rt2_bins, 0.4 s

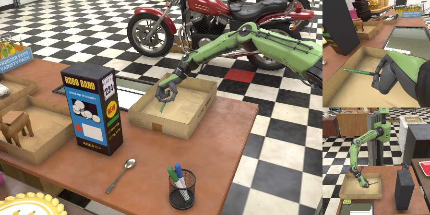R 433 -630 62, 27 54 -79, 80 -59 -13, 0, tips 17 35 106, 19 54 108, 7 44 66, -10 42 59. Camera 790 409 737, -26 -80 -54, -95 32 -2

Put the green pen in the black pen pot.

0 128 128 151 128 128 128 255 128 128 128 128 128 128 128 128 128 128 128 128
